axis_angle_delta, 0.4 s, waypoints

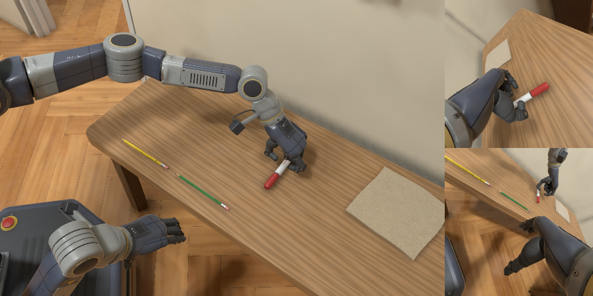R 367 -49 50, 0 1 -100, 82 57 0, 96, tips 15 -12 123, 21 106 124, 4 106 125, -13 107 122, -28 104 102. L 704 126 31, 0 0 -100, -70 72 0, 19, tips 17 -23 106, 17 -71 108, 6 -43 74, -10 -40 66, -21 -39 60. Camera 487 -395 831, 7 60 -80, 99 -14 -2

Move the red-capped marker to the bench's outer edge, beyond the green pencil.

right position: 0.0 0.0 0.0
left position: 0.0 0.1 -3.5; rotation: 0.49 0.63 0.60 0.7; thumb: 0.0 0.0 0.0; index: 0.0 0.0 0.0; middle: 0.0 0.0 0.0; ring: 0.0 -0.1 0.0; little: 0.0 0.0 0.0
